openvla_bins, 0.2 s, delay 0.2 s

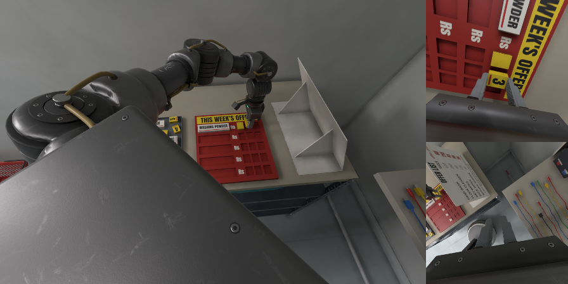R 596 5 292, 3 26 96, 96 27 -10, 20. L 169 -95 852, -1 54 84, -8 -84 54, 39. Base. Head 44 58. Camera 720, 0 -53 -85

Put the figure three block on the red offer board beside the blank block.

128 128 128 128 128 128 47 128 128 128 128 128 128 72 128 128 128 128 128
